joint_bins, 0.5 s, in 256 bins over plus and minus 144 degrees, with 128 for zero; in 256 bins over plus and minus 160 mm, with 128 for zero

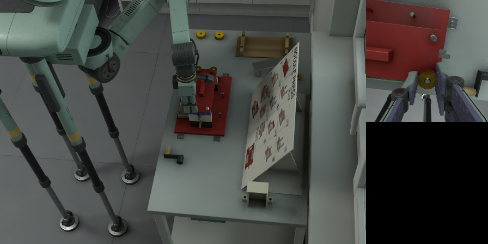R joints -58 109 73 132 65 90 -83, 546 -75 130, 0 0 -100, 11 -99 0, 24. Torso joints 619. Base. Camera 840 -1179 1560, -17 57 -80, 98 15 -11

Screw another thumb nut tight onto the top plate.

130 121 125 128 131 135 177 33 128 128 128 128
